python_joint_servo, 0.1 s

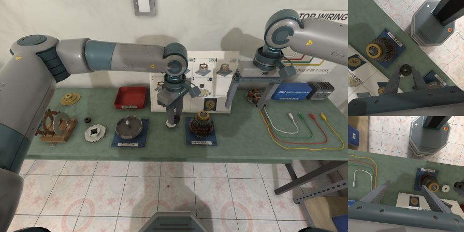R joints 95 52 -85 118 -84 96 -112, 525 -262 962, 0 0 -100, 2 100 0, 110. L joints 91 17 -93 108 -91 87 -37, 520 -4 886, 1 0 -100, -78 62 -1, 38. Torso joints 643. Base. Head 0 50. Camera 133 -2 1364, 64 0 -77, 0 -100 0
right.servo_j([1.649, 0.901, -1.487, 2.067, -1.464, 1.678, -1.949])
right.gripper.move(0.110)
left.servo_j([1.581, 0.301, -1.615, 1.894, -1.584, 1.523, -0.651])
left.gripper.move(0.038)
torso.move(0.643)
base.move(0.000, 0.000, 0.000)
head.move(0.001, 0.871)

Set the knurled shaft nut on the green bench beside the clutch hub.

right.servo_j([1.632, 0.746, -1.496, 2.038, -1.483, 1.651, -1.826])
left.servo_j([1.535, 0.413, -1.656, 1.981, -1.641, 1.497, -0.832])
left.gripper.move(0.000)
head.move(0.001, 0.870)
